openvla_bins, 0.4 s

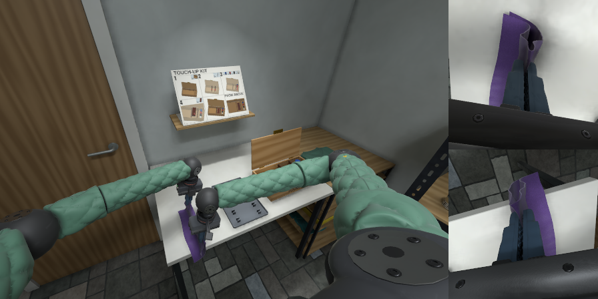R -89 357 725, -16 87 47, -89 7 -44, 3. L -175 256 883, -16 87 47, 89 -8 45, 2. Base. Head -35 32. Camera 782, 0 -84 -54

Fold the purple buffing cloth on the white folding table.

149 139 147 120 119 142 13 149 138 146 121 120 141 1 128 128 128 128 128
